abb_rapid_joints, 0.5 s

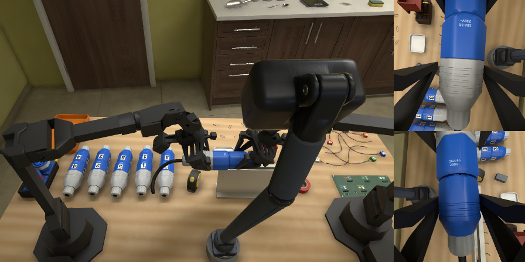R joints 70 -5 101 13 55 157, 172 -49 228, -1 53 -85, 100 -3 -3, 52. L joints 72 1 91 6 66 159, 177 44 230, 3 -39 -92, -100 2 -4, 65. Camera -326 113 836, 72 -5 -70, -6 -100 2
T_ROB_R: MoveAbsJ [70.0,-4.6,100.6,13.4,54.7,157.2], vmax, fine, tool0;
T_ROB_R: g_MoveTo 51.7;
T_ROB_L: MoveAbsJ [72.2,0.8,91.0,5.7,65.7,159.2], vmax, fine, tool0;
T_ROB_L: g_MoveTo 65.4;

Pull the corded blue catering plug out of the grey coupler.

T_ROB_R: MoveAbsJ [70.5,-4.6,100.3,13.1,54.8,157.7], vmax, fine, tool0;
T_ROB_R: g_MoveTo 41.7;
T_ROB_L: MoveAbsJ [74.4,7.9,81.5,5.0,66.6,161.5], vmax, fine, tool0;
T_ROB_L: g_MoveTo 65.3;
